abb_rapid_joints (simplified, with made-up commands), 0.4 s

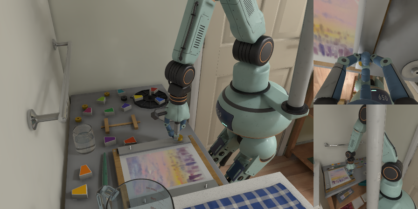R joints -21 23 127 -8 21 136, 344 144 865, 2 1 -100, -30 -95 -2, 7, tips 0 -8 145, 3 4 144, 19 -11 125. Torso joints 276. Base. Camera 598 806 1425, -23 -83 -51, -96 26 0
MoveAbsJ [-21.5,23.4,127.3,-7.8,20.8,135.9], v10, fine, tool0;
g_MoveTo 7.3;
Set_thumb [0.0,-8.3,144.7];
Set_index [3.2,3.6,143.7];
Set_middle [18.9,-10.9,124.6];
Set_torso [275.5];
Set_base [0.0,0.0,0.0];

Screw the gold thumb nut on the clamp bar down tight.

MoveAbsJ [-22.7,23.6,128.2,-8.8,20.8,129.7], v30, fine, tool0;
g_MoveTo 8.8;
Set_thumb [0.0,-14.0,143.9];
Set_index [7.2,6.2,143.1];
Set_middle [12.6,-7.2,126.5];
Set_base [-0.4,0.0,0.0];
